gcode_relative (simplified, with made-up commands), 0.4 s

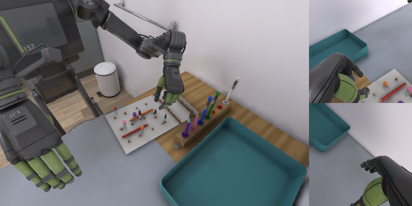R 524 -131 245, 0 0 -100, 100 0 0, 96, tips 15 -12 123, 21 106 124, 4 106 125, -13 107 122, -28 104 102. L 512 192 164, -15 -39 -91, -93 38 -1, 15, tips 15 -26 125, 15 -68 126, 7 -44 74, -10 -40 66, -21 -39 60. Base. Camera 769 -98 570, -48 49 -73, 70 71 2

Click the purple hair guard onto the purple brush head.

T2 G91 G1 X-59.2 Y-24.0 Z-45.7 A0.4 B0.2 C2.6 S15.0
